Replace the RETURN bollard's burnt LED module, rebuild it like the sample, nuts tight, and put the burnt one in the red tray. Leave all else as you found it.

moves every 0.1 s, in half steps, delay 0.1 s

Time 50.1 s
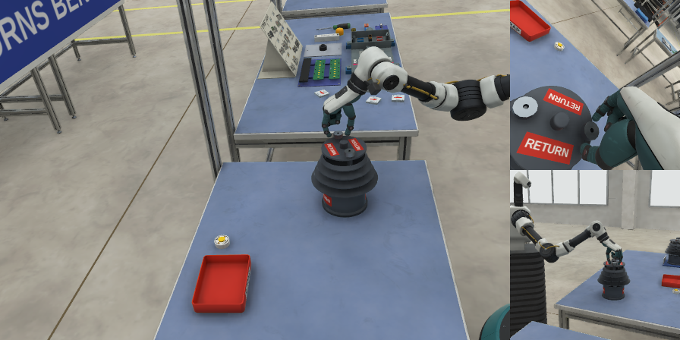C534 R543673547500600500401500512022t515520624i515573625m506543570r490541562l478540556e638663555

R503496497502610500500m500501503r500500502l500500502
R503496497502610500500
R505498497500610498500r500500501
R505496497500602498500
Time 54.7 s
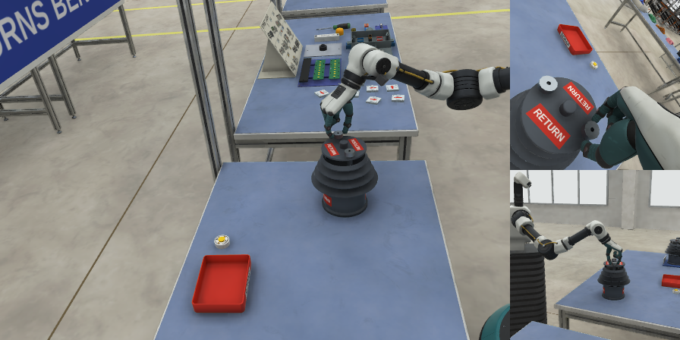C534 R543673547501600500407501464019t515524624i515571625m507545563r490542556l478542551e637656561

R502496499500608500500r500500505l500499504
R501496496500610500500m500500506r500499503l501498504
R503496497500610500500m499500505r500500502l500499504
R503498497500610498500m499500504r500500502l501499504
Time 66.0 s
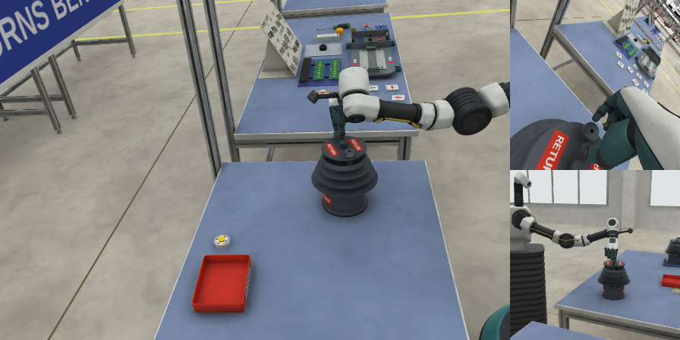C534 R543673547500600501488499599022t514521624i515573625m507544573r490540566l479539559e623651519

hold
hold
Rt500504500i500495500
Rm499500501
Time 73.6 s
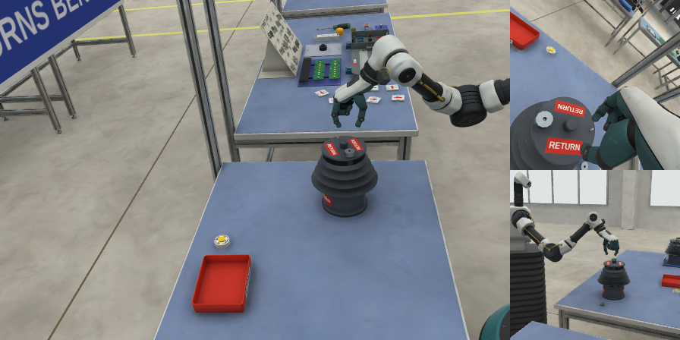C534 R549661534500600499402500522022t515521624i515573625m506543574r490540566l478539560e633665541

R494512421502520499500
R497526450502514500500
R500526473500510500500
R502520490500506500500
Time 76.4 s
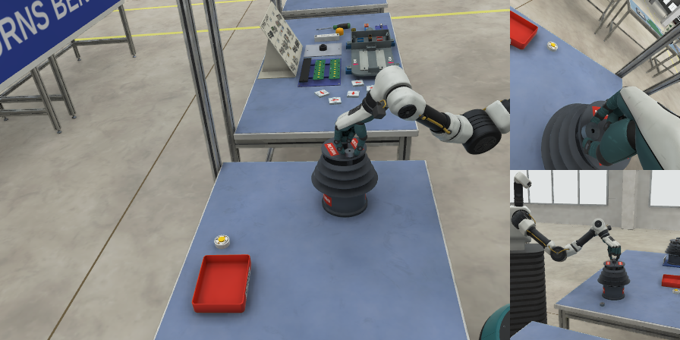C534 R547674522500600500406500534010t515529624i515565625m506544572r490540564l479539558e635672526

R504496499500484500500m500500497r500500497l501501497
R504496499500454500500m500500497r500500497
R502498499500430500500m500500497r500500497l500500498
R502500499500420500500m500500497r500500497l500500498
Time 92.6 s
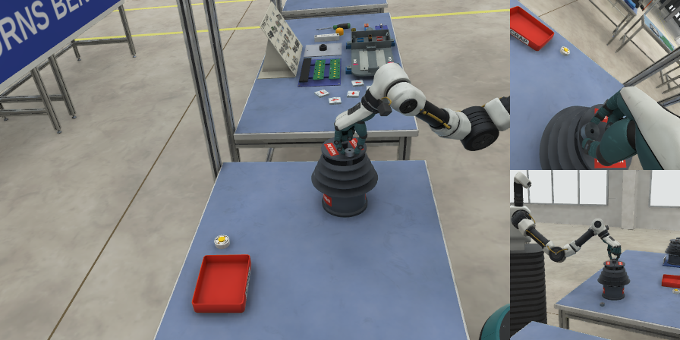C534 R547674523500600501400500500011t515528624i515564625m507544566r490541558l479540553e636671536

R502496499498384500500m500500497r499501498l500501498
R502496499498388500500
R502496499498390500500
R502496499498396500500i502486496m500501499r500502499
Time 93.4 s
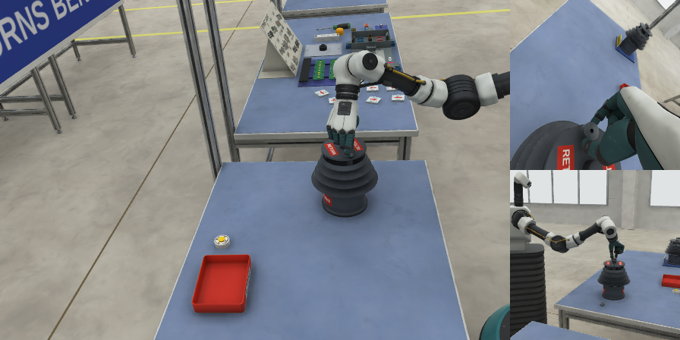C534 R547674522500600500471500404012t516528624i515564625m507545562r490543556l478541551e626652542

R504496499
R504496499502500500500
hold
hold
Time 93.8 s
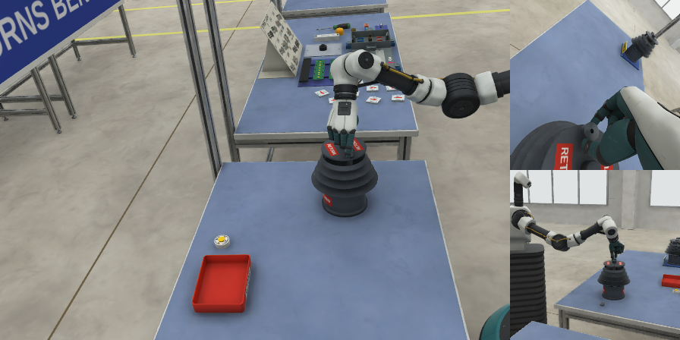C534 R547674522500600500474500403012t516528624i515564625m507545562r490543556l478541551e625650540

R504496499500506500500t500513497i502488497
R504496499500518500500t500505499i501495499
R504496501500548500500t500499500i500501500
R504496501500580500500t501497500i500503500
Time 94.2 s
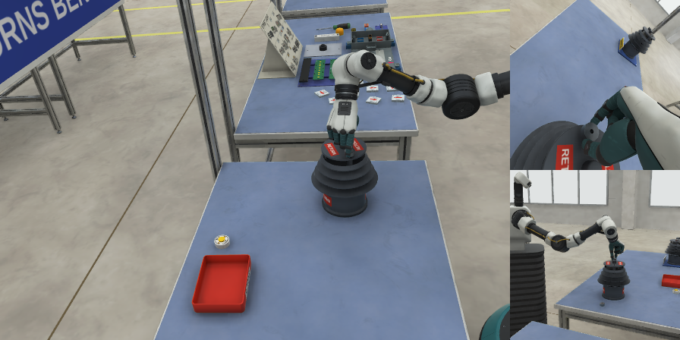C534 R547674522500600500467500406012t515527624i515564625m507545562r490543555l478541551e626651541

R504496499500600500500t501496500i500505500
R504496499500608500500t501494500i500507500m500499504r500498504l500500502
R503498497500612500500t500496500i500507500m500498507r500499503l500499503
R503498497500614500500i500504500m499499508r500498507l501498506
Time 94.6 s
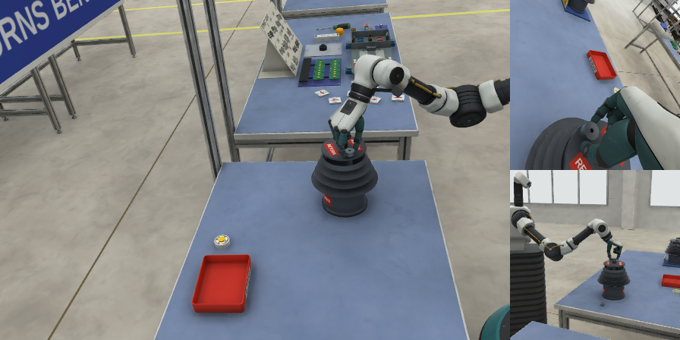C534 R547673523500600500411500454021t516521624i515572625m507544566r490542558l478541553e635665546

R503496497500614500500t499499500i500501500m499499507r500499504
R503496497500612500500m500500505l500500503
R502496499502612500500m500500502r500500502l500500502
R504498499502614499500m500501502r500500502l500500502
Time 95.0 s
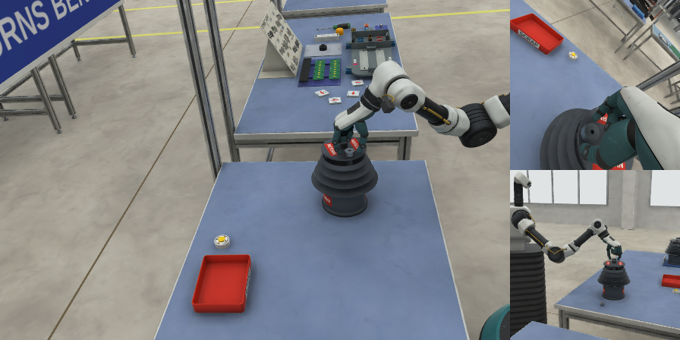C534 R547674522500600499404500528022t515521624i515573625m506543573r490541563l478540557e635671529

R505496497502614499500r500500502
R505496497502612499500r500500502
R505496497502610499500r500500502l501500501
R504496499500608498500
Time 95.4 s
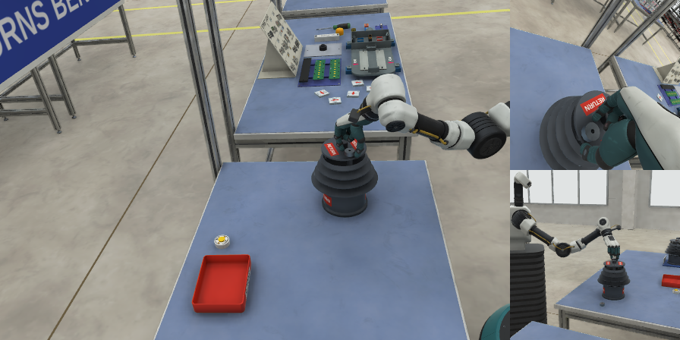C534 R547674522499600500450500586023t515521624i515573625m506544574r490541565l478539559e630664511

R504496499500580498500
R504494499502540499500
hold
hold
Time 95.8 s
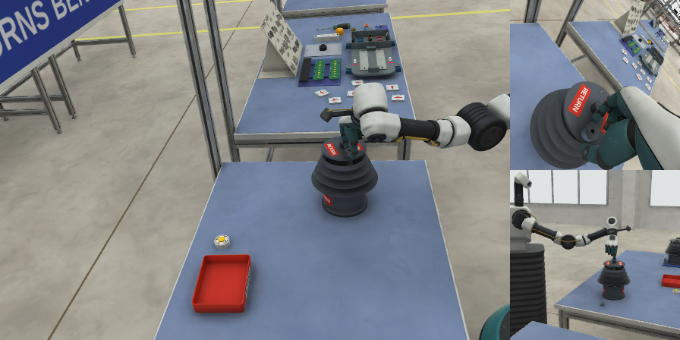C534 R547673522500600500484500599023t515521624i515573625m506544574r490541566l479539560e626655506

hold
Rt500505500i500495500
hold
Rt500505500i500495500
Rt500504500i500495500
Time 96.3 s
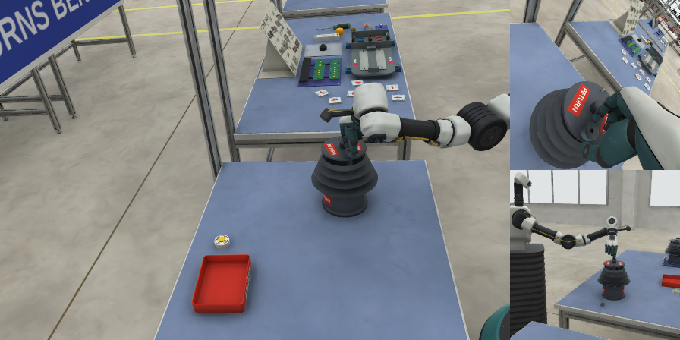C534 R547673522500600501483500599018t515524624i515570626m506544574r490541566l479539560e626655505

Rt500504500i500495500
Rt500504500i500495500
Rt500504500i500499500
Rt500504499i500494498
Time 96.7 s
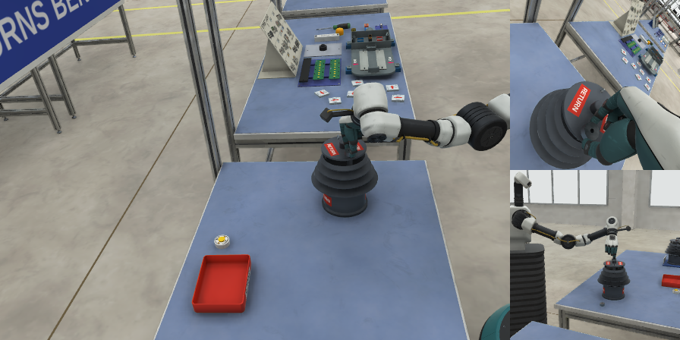C534 R547673522500600500483500599012t515528625i515567626m506544574r490541566l479539560e626655505

Rt501509498i501489497m500500497r500500497l500500498
Rt501514496i502484495
R504496499500488502500m500500497r500500497l501500497
R502498499498454501500t501514496i502485496m500500497r500500497
R502498499498418500500m500500497r500500497l501500498
R502496499500396500500m500500497r500500497l500500498
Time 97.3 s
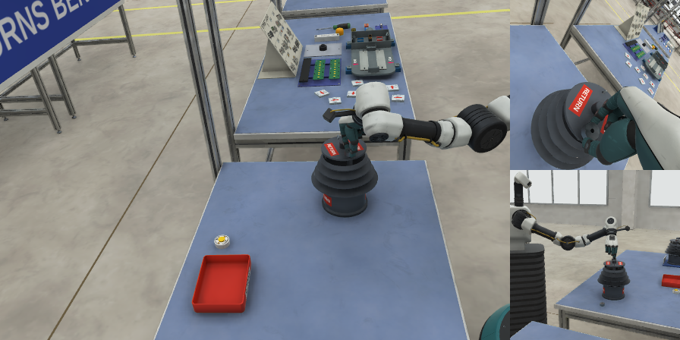C534 R547674522500600500472500596010t515529624i515565625m506544571r490540562l479539557e627658507

R502496500500388500500i503484495m500500497r500500497l500500498
R502498500500386500500
R502498499500386500500m500500497r500501497l500501498
R502496499500386500500
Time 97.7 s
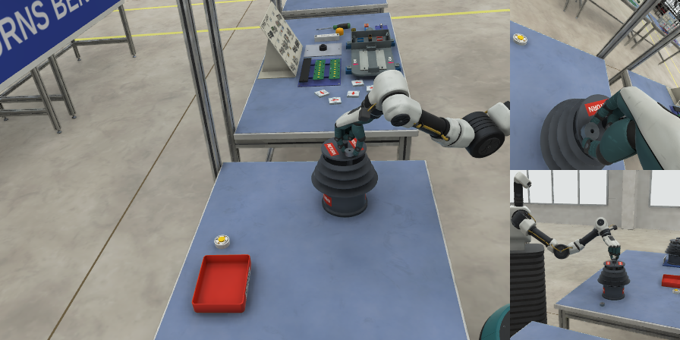C534 R547673523500600500415500553010t515529624i515564625m506544567r490540559l479540554e633670521

R502496499498386500500i502486496m500500497l500501498
R502498499498386500500
R502498499498386500500m500501498r499501499l500501499
R502496499498388500500
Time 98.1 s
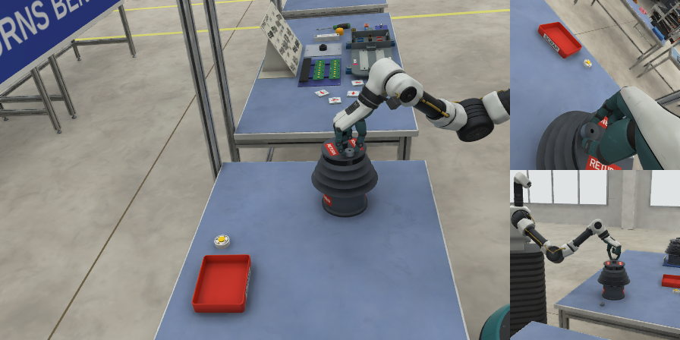C534 R547673523500600501402501478010t516529624i516564625m506544564r490541557l479541552e636669541

R502496499498390500500
R502496499498396500500
R502498499498404500500
R502496499498422500500
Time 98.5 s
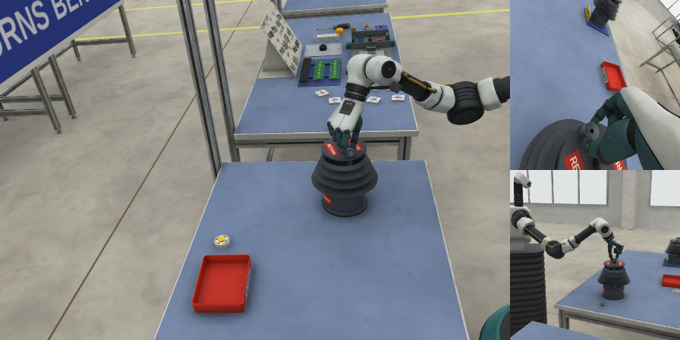C534 R547673522500600501449501414011t516529624i516564625m506545563r490542556l478542552e628655544

R503496497498454500500
hold
R504496499
hold
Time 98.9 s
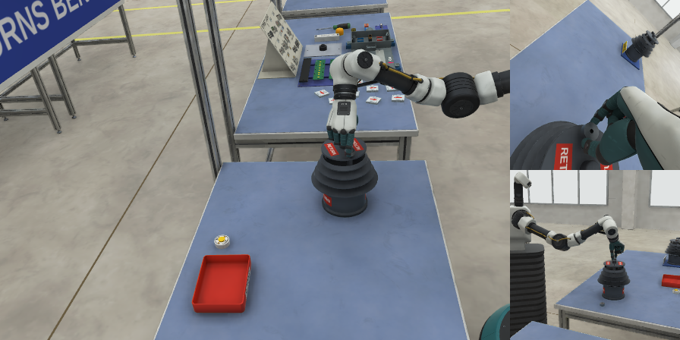C534 R547673522501600500474500403011t516528624i516564625m506545563r490542556l478542552e625649540

Rt499512497i501489497r500501499l500500499
R504496499501506502500t500505499i501496499l500500499
R504496499500514502500t500499500i500501500r500499500l500500501
R504498501500544500500t500497500i500503500r500499501l500500501
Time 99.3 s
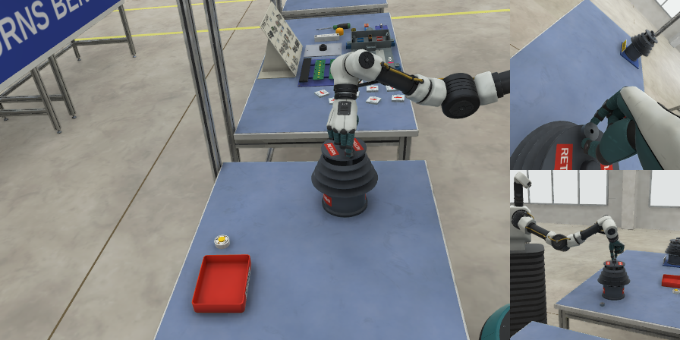C534 R547673522500600500472500404012t516528625i515565626m506545563r490543556l478542551e625650540

R504498501500576500500t500495500i500505500
R504498499500598500500t500493500i500508500m500499505r500499504l500500501
R505496497500608500500t500495500m500499506l501498505
R503496497500612500500i500503500m500500506l501499504
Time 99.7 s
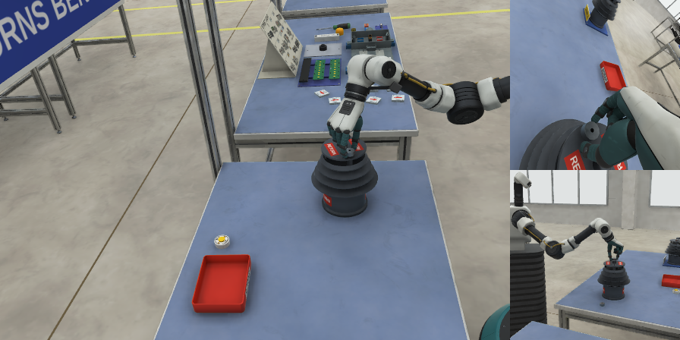C534 R547674523500600500429500430021t516522625i516572626m506544565r490541558l478541552e632660547

R503496497500614500500m500500506r500500505
R503496497500614500500t499500500m500499505l500500502
R503496497500612500500m500499504r500500504
R503496497502614500500l500500502
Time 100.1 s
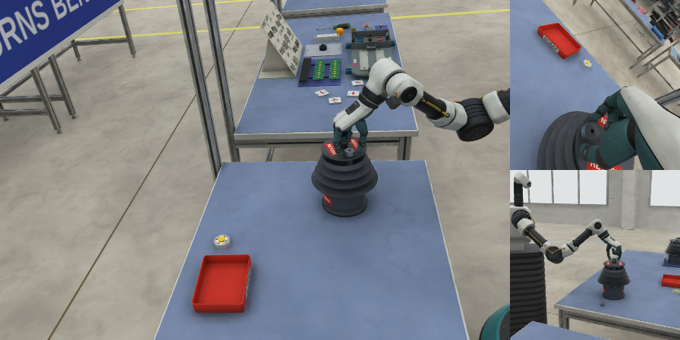C534 R547673522500600499400500498023t515520625i516573626m506544573r490540564l478540557e636670540

R504496499502614499500r500500502
R505496497502612499500m500500501
R504496499500612498500l501499501
R505498497500612498500
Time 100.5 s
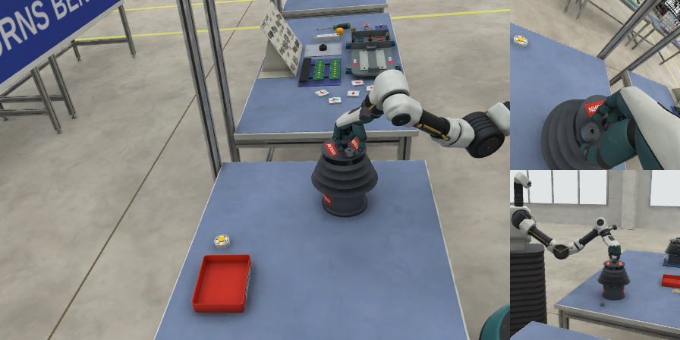C534 R547673522499600499433500575023t515520625i516573626m506543574r490540566l478540559e632667515

R502496499502610499500
R505496497502582499500
R505494497502544499500l500500501
hold
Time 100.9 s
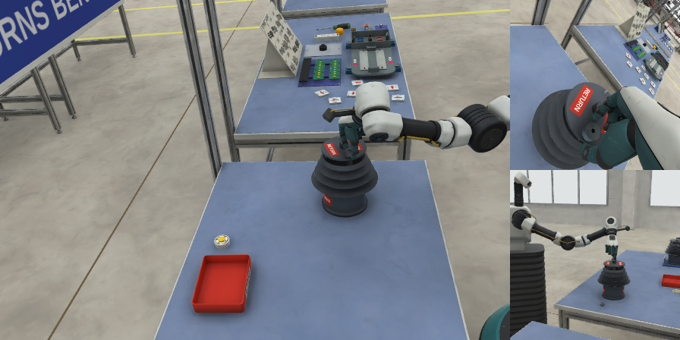C534 R547674522500600500481500598023t515520625i516573626m506543574r490540566l479539559e627656506

hold
Rt500502500i499498500
Rt500506500i499495500
Ri499494500
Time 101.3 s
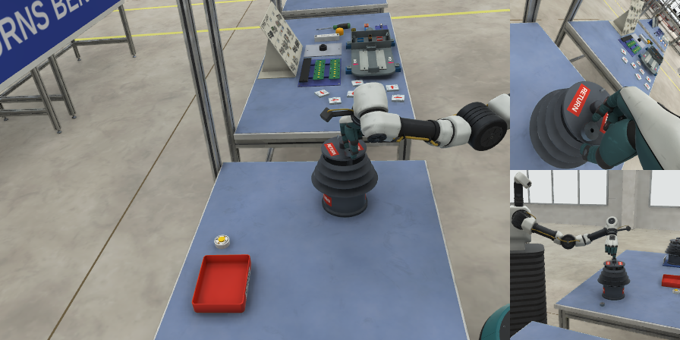C534 R547673522500600500484500599020t515522625i515572626m506543574r490540566l479539560e626655505

Rt500505500i500494500
Rt500505500i500493500
Rt500505500i500498500
Rt500501499i500496499
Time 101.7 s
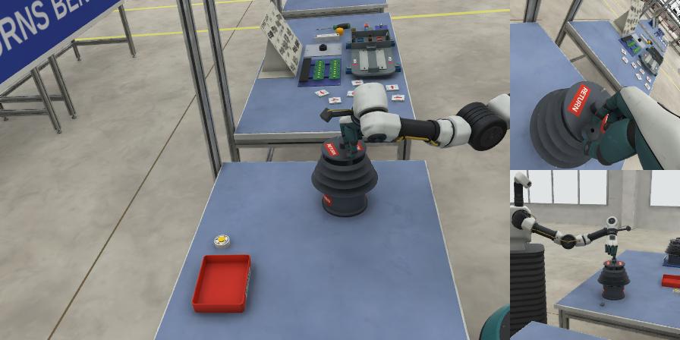C534 R547673522500600500483500599013t515527625i515567626m507543574r490540566l479539560e626655505

Rt501506498i502491497m500500499r500500499l500500499
Rt501511497i502486496m500500497r500500497l500500497
Rt502515496i503483495l501500497
Rt501514496m500500497r500500497
R502496499500476502500t501514496m500500497r500500497l501501498
R500496498500438502500m500500497l501500498
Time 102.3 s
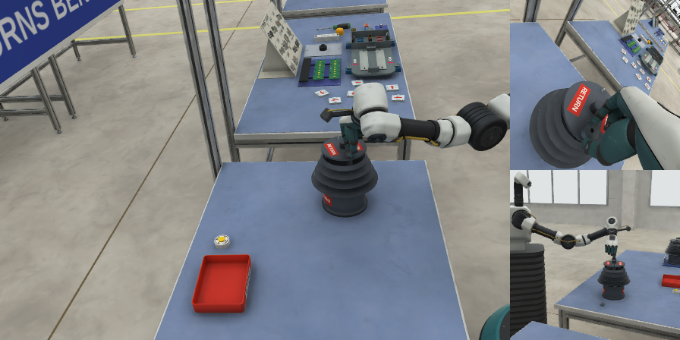C534 R547674522500600500484500599011t515528624i515566625m507543571r490540563l479539557e626655505

R502496500500406500500m500500497r500500497l500500498
R502496500500390500500m500500497r500500497l500500498
R502496500500386500500
R500496498500386500500m500500497r500501497l500501498
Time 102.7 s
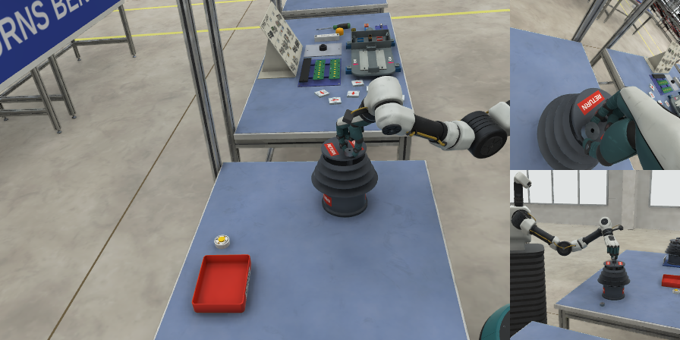C534 R547674523500600500436500577011t514528624i515566625m507544568r490540560l479540554e631667514

R500496498500386500500
R502496499498384500500
R502496499498384500500t503515496i502486496m500501498r500501499l500501498
R503496497498386500500
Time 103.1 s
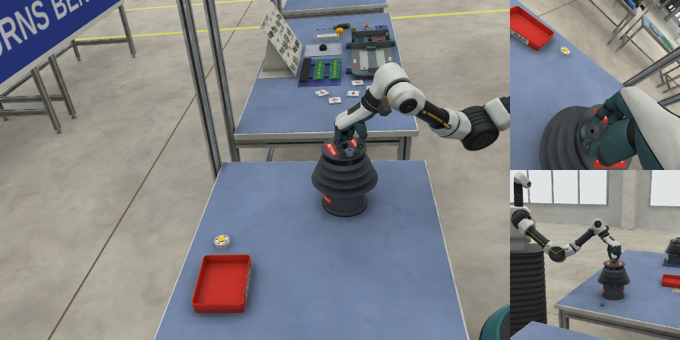C534 R547673523500600501400500499011t514528624i515565625m507544565r490541557l478541552e636670539

R503496497498386500500
R503496497498388500500r499501499
R502496499498392500500
R502496499498398500500
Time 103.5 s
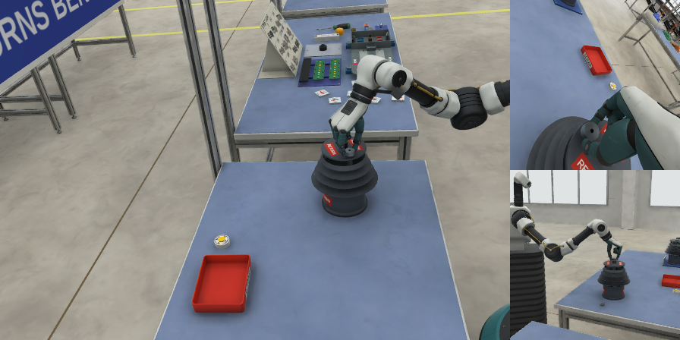C534 R547674523501600501422501438012t515528624i515565625m507545563r490542556l478542551e634663547

R502496499498408500500
R505494497498436501500t501513497i502488497r500501500
R507494497500468502500t500509498i501492498m500501499
Rt500508498i501493498m499500500l500500501
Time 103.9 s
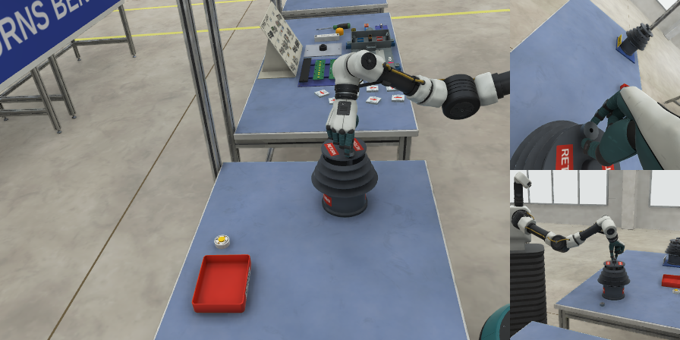C534 R547673522500600500471500404012t516528624i515565625m507545563r490543556l478542551e625650541

Rt500507499i501494499m500500501r500500501
R504496499
Ri501492498m500500502r500499501
R504496499500502500500t500504499i501495499m500500501
R504496499500508500500t500501500i500499500m500500499r500500499
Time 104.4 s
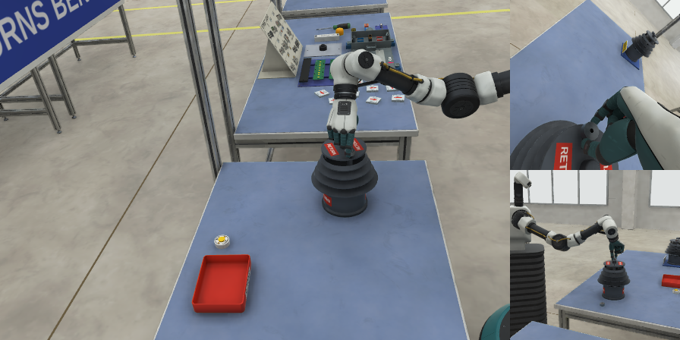C534 R547673522500600500474500403013t516527625i515566626m507545564r490542557l478542552e625650540

R504496499500526500500t500498500i500502500m500500499r500501499
R504496499500558500500t500496500i500504500
R504498499500586500500t500494500i500507500m500500501r500500501l500499501
R504498499500602500500i500506500m500499505r500498503l501498504
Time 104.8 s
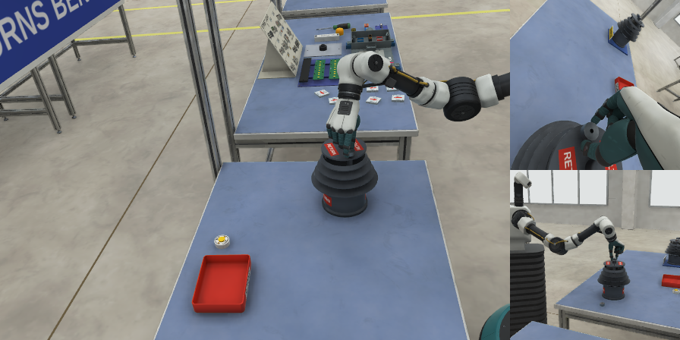C534 R547673522500600500451501413017t516524625i515569626m507545563r490543557l478542552e628655544

R505496497500610500500i500503500m500500506r500499503l500500503
R503496497500614502500t499499500m500500506r500497504l500500504
R503496497500614502500m500500506r500497504l500500503
R503498497500612500500r500498504
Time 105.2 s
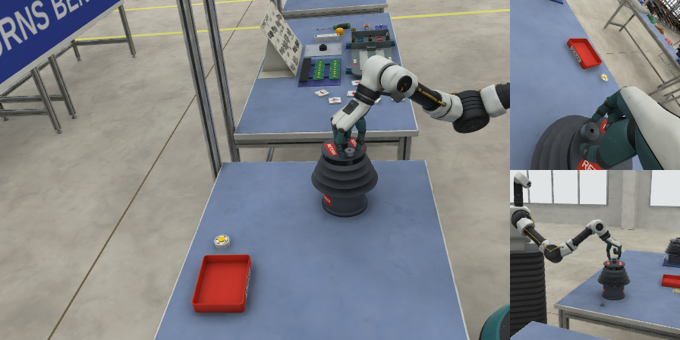C534 R547673523500600500405500469023t515520625i515573626m507544570r490540561l478541556e635666545

R503496497500612500500
R502496499500612498500l501500501
R504496499502614499500m500500501r500501501
R504496499502614499500r500501501
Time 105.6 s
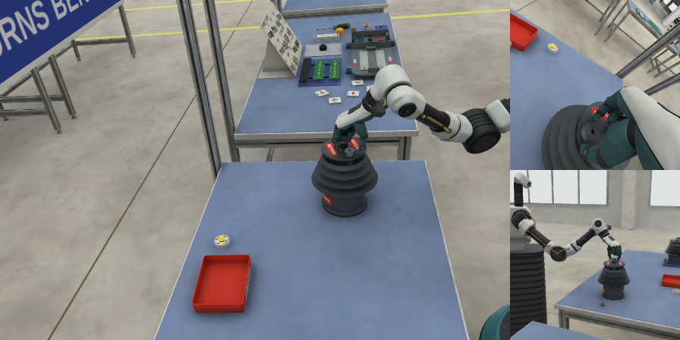C534 R547673523500600499414500552023t515520625i515573626m507544574r490539564l478540558e634670522

R505498497502612499500r500501501l500499501
R505496497500610498500r500501501
R505496497500602498500r500500501
R505494497502568499500r500500501l501500501
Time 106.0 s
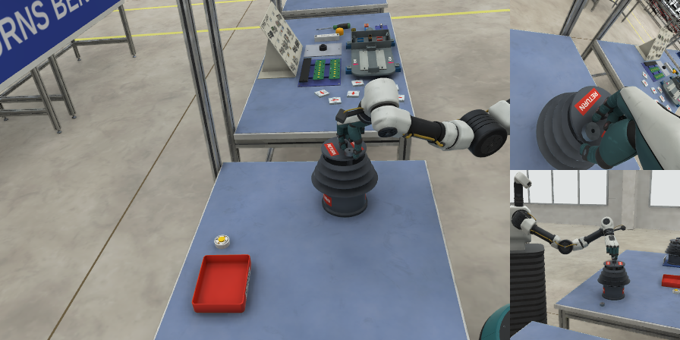C534 R547673522500600499463500593023t515520625i515573626m507544574r490540565l478539559e629663510

hold
hold
hold
Rt500507500i500493500
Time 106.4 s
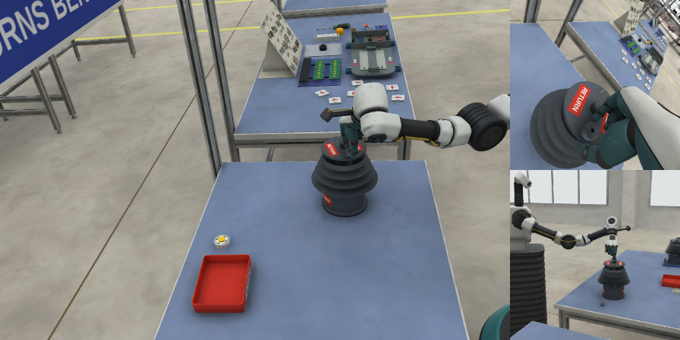C534 R547673522500600500483500599023t515520625i515573626m507544574r490540566l479539560e626655505

hold
Ri500493500
Rt500506500i500493500
Rt500505499i500498499
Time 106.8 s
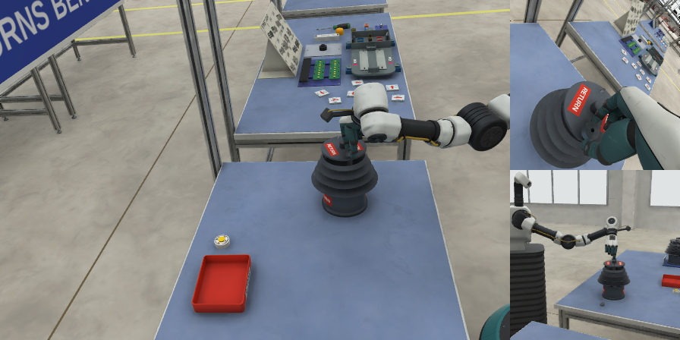C534 R547673522500600500483500599013t515527625i515567626m507544574r490540566l479539560e626655505

Rt500505499
Ri501492498
Rt501509498i502486497m500500498r500500498l500500498
Rt501514496i503480495m500500497r500500497
Rm500500497l500500497
